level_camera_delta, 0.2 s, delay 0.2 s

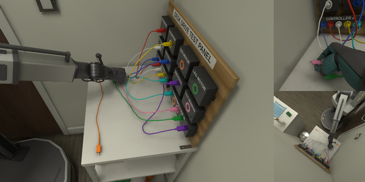R -96 622 734, -13 74 66, 99 5 13, 0, tips 15 34 121, 16 61 122, 7 32 74, -8 28 67, -17 30 58. Base. Camera 644, 2 72 69, 100 -2 0

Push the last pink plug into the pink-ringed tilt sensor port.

R479449457504506513500t501512496i502487496m500500497r500500496l500501499 B500500500
